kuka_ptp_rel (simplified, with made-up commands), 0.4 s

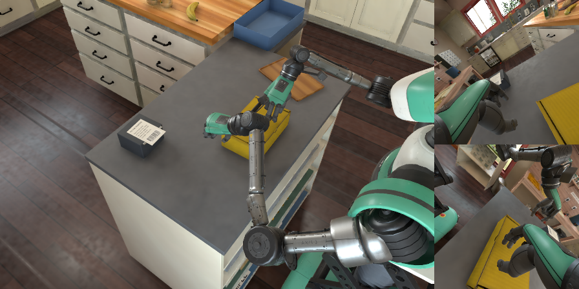R joints 50 37 -32 95 82 -91 -52, 497 -144 969, 6 -2 -100, 2 100 -2, 33, tips 15 23 125, 24 71 126, 6 70 125, -10 40 66, -21 39 60. L joints 55 26 -48 102 17 -82 57, 601 76 991, 23 -8 -97, -97 -11 -22, 28, tips 15 -16 125, 15 -75 126, 6 -44 74, -10 -41 66, -22 -39 59. Torso joints 277. Base. Camera 125 715 1871, 39 -52 -76, -81 -59 0

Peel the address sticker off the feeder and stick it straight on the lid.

R: PTP_REL {A1 0.03, A2 -0.03, A3 -0.02, A4 -0.08, A5 -0.01, A6 0.00, A7 -0.04}
R: GRIP(33.5)
L: PTP_REL {A1 -2.03, A2 3.10, A3 -0.58, A4 -6.12, A5 -14.30, A6 13.68, A7 5.54}
L: GRIP(12.4)
L: SET_thumb({thumb_x 0.4, thumb_y -9.8, thumb_z -1.9})
L: SET_index({index_x 1.1, index_y 12.2, index_z -2.4})
